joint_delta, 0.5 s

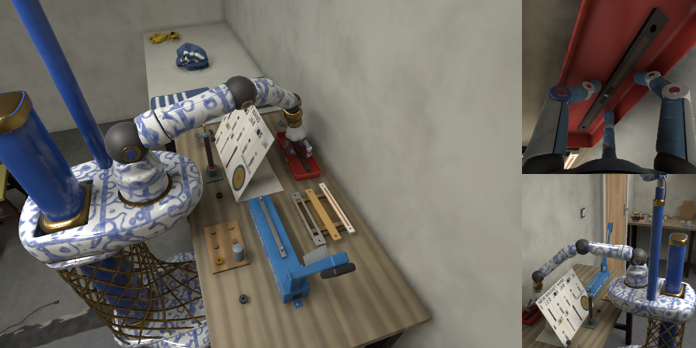R joints -9 76 28 57 -44 47 48, 666 222 784, 18 -1 -98, 98 -7 18, 63, tips 0 -22 147, 42 25 147, -42 24 147. Torso joints 585. Base. Camera 219 -726 1642, 20 70 -69, 95 -30 -2

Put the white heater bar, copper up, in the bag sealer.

R556437520548530536441500t500500500i500500500m500500500 B500500500
